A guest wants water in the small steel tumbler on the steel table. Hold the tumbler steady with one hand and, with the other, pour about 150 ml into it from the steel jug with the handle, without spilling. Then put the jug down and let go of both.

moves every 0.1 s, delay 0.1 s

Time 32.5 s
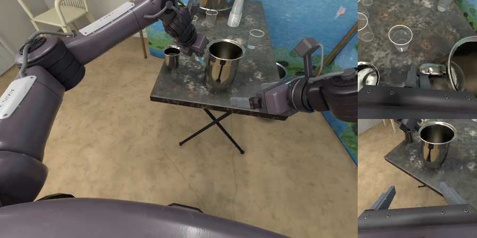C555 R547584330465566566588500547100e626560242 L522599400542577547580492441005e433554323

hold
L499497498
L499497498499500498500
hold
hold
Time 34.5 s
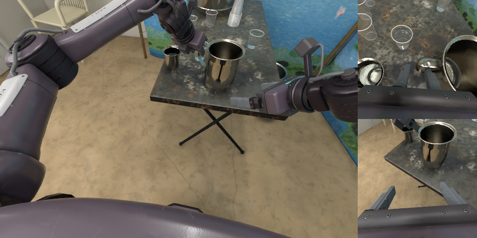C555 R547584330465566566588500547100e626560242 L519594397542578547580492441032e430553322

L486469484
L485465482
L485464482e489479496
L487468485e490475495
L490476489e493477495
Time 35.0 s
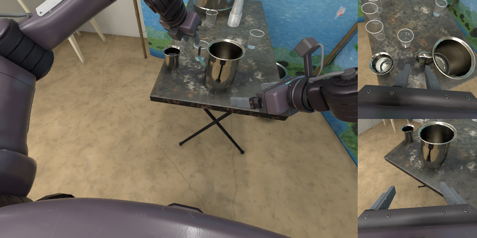C555 R547584330465566566588500547100e626560242 L512578389542577547580492441032e422546320

L494486493e497486497
L497494497e500493499
hold
hold
hold
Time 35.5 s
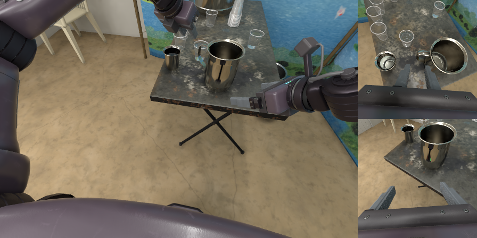C555 R547584330465567566588500547100e626560242 L509571386542578547580492441032e419539318

hold
L499499500
L498500501
L498500500
hold
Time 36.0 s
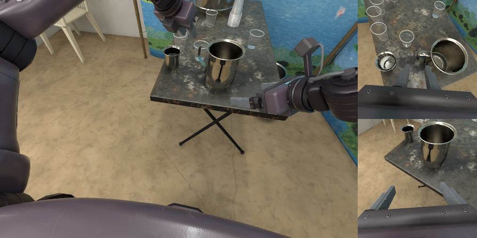C555 R547584330465566566588500547100e626560242 L509571387542578547580492441032e419539318

hold
hold
hold
hold
hold
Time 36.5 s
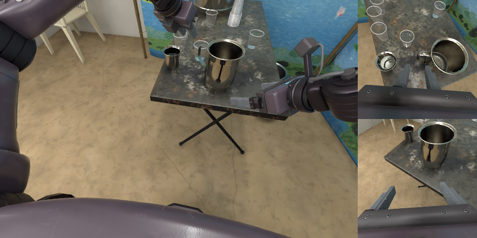C555 R547584330465567566588500547100e626560242 L509571387542578547580492441032e419539318

hold
hold
hold
hold
hold
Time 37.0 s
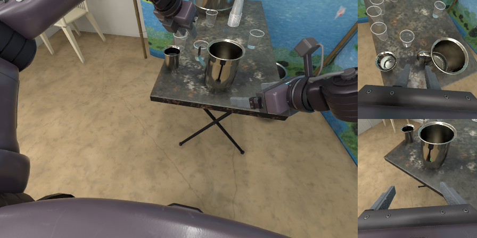C555 R547584330465567566588500547100e626560242 L509571387542578547580492441032e419539318

hold
hold
hold
hold
hold
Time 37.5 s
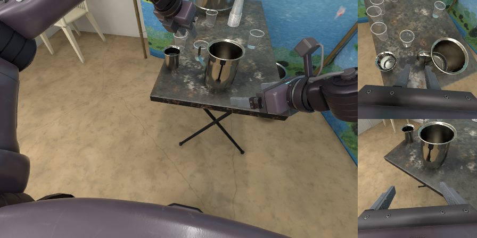C555 R547584330465567566588500547100e626560242 L509571387542578547580492441032e419539318

done
